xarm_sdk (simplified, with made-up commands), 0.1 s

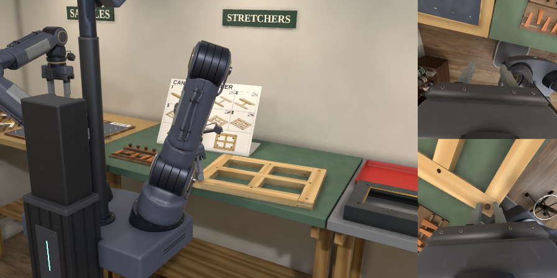R 258 -173 39, 14 -13 -98, -73 -68 -1, 26. L 201 398 240, 0 0 -100, 12 -99 0, 59. Base. Camera -840 -816 560, 83 46 -30, 49 -87 2
right.set_servo_cartesian([258.2, -173.0, 38.9, -179.3, -10.8, -47.1])
right.set_gripper_position(198)
left.set_servo_cartesian([201.4, 398.0, 240.2, 180.0, 0.0, 6.6])
left.set_gripper_position(454)
base.move(0.0, 0.0, 0.0)

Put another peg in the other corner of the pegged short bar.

right.set_servo_cartesian([260.4, -170.2, 49.7, -179.3, -10.8, -46.6])
left.set_servo_cartesian([201.2, 397.9, 240.2, 180.0, 0.1, 6.6])
